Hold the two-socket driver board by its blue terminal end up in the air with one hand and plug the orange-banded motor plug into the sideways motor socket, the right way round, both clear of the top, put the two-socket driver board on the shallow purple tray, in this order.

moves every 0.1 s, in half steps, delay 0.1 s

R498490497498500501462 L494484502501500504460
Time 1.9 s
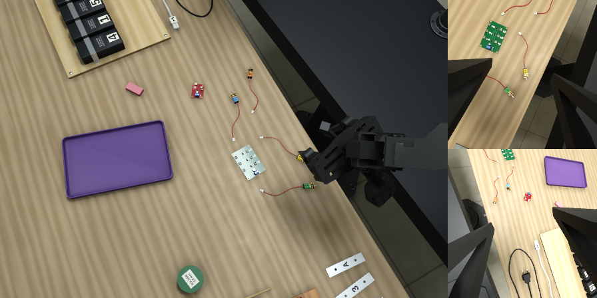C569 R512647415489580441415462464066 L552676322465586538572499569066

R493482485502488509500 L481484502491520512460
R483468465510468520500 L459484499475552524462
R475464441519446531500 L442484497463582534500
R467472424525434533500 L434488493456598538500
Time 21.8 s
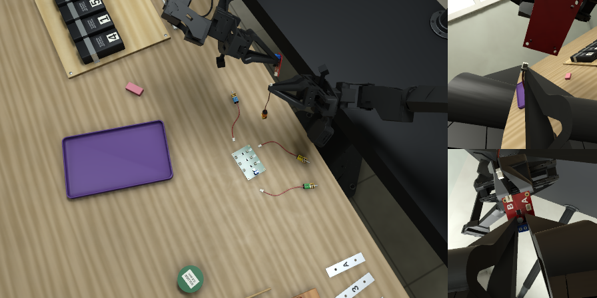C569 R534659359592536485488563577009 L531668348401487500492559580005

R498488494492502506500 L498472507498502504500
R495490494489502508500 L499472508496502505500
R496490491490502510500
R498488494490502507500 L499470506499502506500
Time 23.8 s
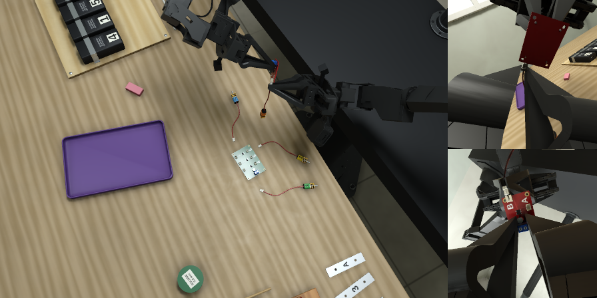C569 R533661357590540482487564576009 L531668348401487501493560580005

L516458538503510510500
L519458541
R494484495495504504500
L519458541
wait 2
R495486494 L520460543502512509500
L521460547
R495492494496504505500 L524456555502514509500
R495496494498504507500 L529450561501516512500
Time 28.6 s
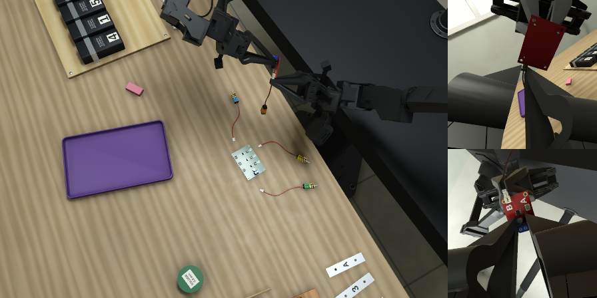C569 R533660359592537484487565574009 L531665350402482504491564577005

R497492492500506503500 L529446551504512515500
R496484491498508501500 L515454526504504512500
R496482488499510498500 L513454520504502512500
R493482488 L511454522
R493482488502510499500 L513454523503504513500
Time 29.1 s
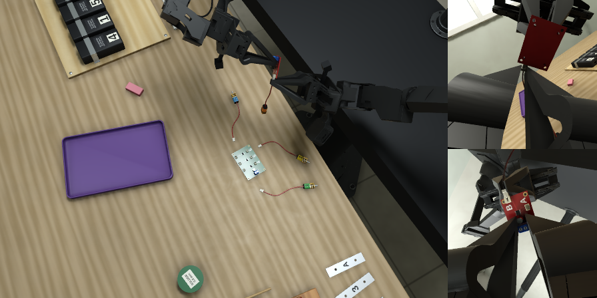C569 R533659358591536482488566574009 L531665349402481503490563577005

R493482488502510499500 L514452525
R492482486500510500500 L514450525503504513500
R492484486500510500500 L515450529
R492488486500510500500 L523446540504508515500
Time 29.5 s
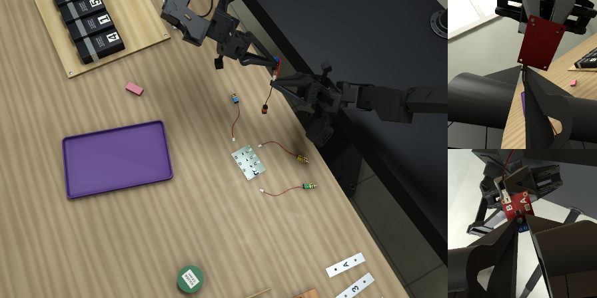C569 R533658357592535480491565576009 L531664348402479501488563576005

R490494487501510502500 L529444551504512515500
L530444555
hold
L531446560
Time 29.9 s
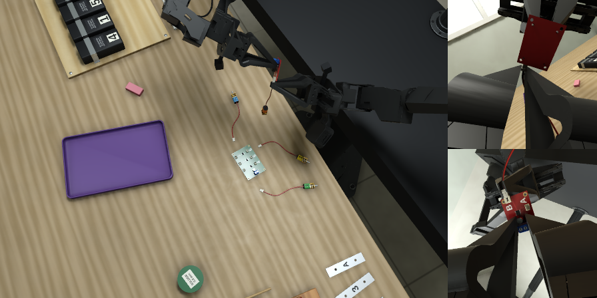C569 R533658356591534479494565576009 L531664347402478500486564576005

hold
hold
hold
hold
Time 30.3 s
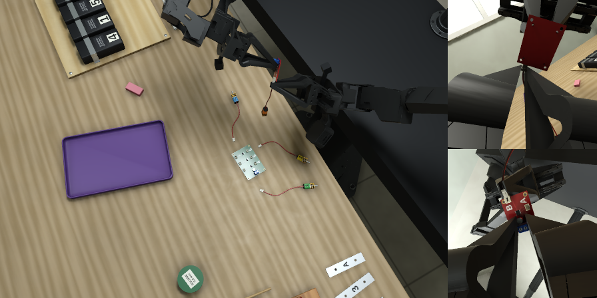C569 R533658356591534478494565576009 L531664347402479500486564576005

hold
R488494501499502506500 L521458547502512509500
R486492505496500508500 L514468535501510504500
R483496511494498509500 L512474536500510503500
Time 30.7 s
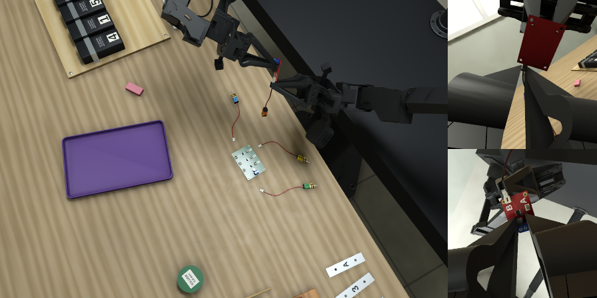C569 R533658356591535479493565576009 L531664347402479500486564576005

R480496510496498511500 L513474540500512503500
R477496510 L516472543500512503500
R476496508497502510500 L519468548501514504500
R474494505 L522464551
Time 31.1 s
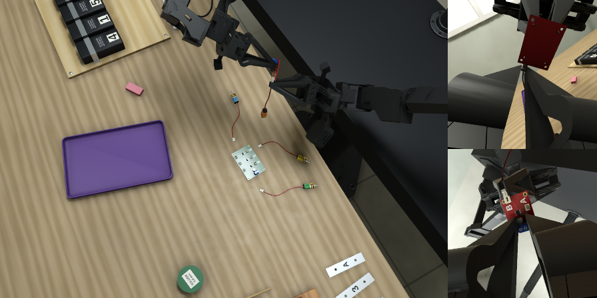C569 R533660357591538481489565575009 L531665348402482502489566575005

R474492502 L526458553502514509500
L526456553503514510500
hold
R474490499
hold
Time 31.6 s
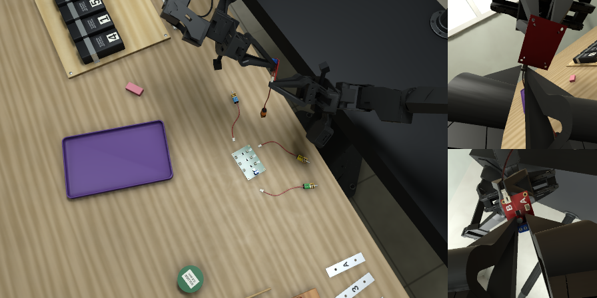C569 R533660357590539482487565574009 L531666348402483502490566574005

R476490501
R487488500496504505500 L521466547500512507500
R498486501494500505500 L516474541501510504500
R501486502492498506500 L516480543498512501500
R501486502492498506500 L518480547498512501500
R502484499492498506500 L519478551498514504500
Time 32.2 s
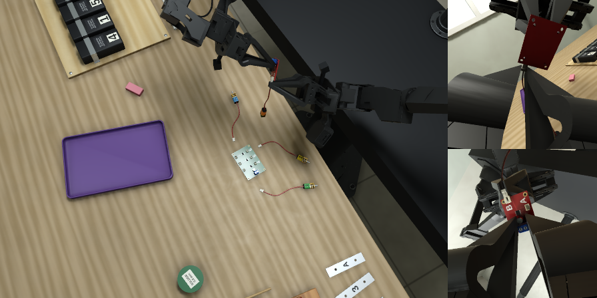C569 R532661358590539482486566574009 L531666349401483503491566574005

R500482497 L523474553
L523472553
hold
hold
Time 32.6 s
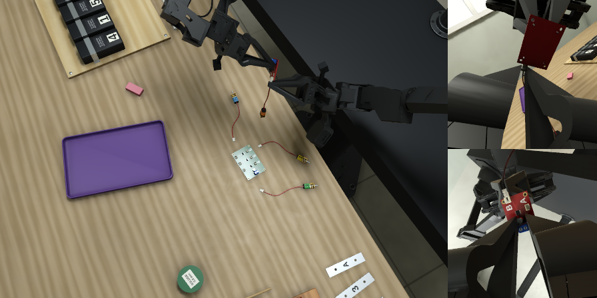C569 R532661358590541483484566573009 L531667349401485504492567574005

R499484498495502504500 L515466539502510509500
R496488501498500504500 L508464527502506509500
R496490501 L509460528
R493492500499502506500 L511458531503508510500
R492494499 L517456542506512511500
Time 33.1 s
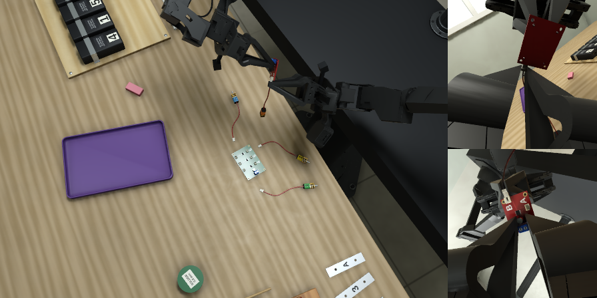C569 R532662358590541483483566573009 L531667349401485504492568573005

R490498497499504506500 L524452555504514512500
R488500497500504507500 L531450567504518512500
R486504495500506507500 L535448576501520512500
R485504497502506509500 L538448582
R485504497 L539448584501522512500
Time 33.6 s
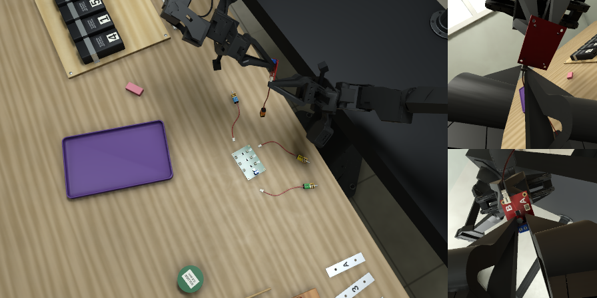C569 R532662358589542483483566573009 L531667349401485504493568573005

R485504497500506507500 L540448585
hold
hold
hold
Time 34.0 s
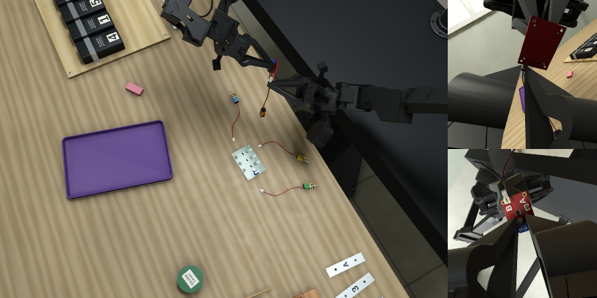C569 R532662359589543484481566573009 L531668349401486504493569572005

R491492492498506501500 L538444576502520516500
R497484487499508498500 L536440570503518518500
R499482486498510497500 L539434578503518520500
R499484486500510497500 L546432586503520520500
R497486487499510498500 L550430595503524520500
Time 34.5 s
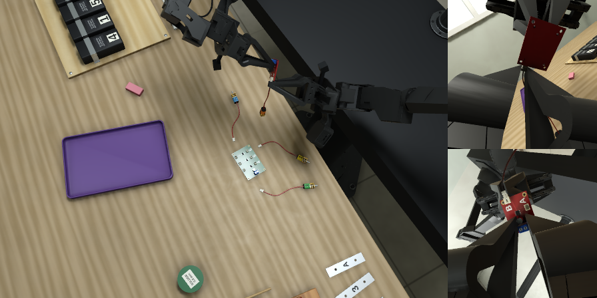C569 R532662358589542482484566573009 L531666349401484503491568572005

R496488488 L553430603502526519500
R496490488500508500500 L554432607502528519500
L557432610
hold
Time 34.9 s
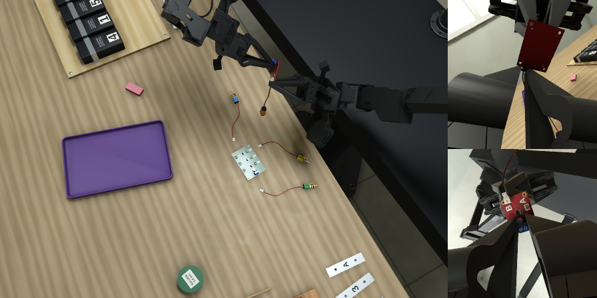C569 R532661357590540481486566574009 L531666349402482503490569572005

hold
R496490491 L542442584502522516500
R498486494496504501500 L528452559503514513500
R499482498496502501500 L513460533502508509500
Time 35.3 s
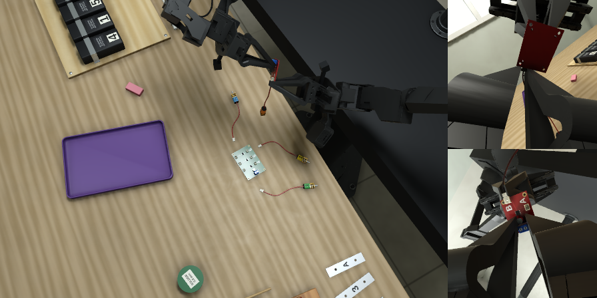C569 R533661357590540481486566574009 L531665349402482503489569572005

R500480500496500501500 L501470512502502506510
L498470507502500506507
L498470504
hold
